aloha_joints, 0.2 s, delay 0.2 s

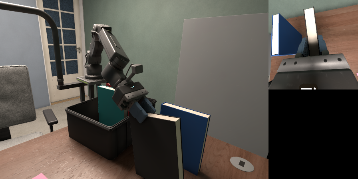R joints 22 58 55 61 25 -74, 676 -228 223, 83 6 -55, 7 -100 0, 31. Camera 945 -549 425, -68 68 -29, 70 71 3
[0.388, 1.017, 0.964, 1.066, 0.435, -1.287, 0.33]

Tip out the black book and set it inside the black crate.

[0.457, 0.849, 1.178, 1.416, 0.474, -1.659, 0.22]
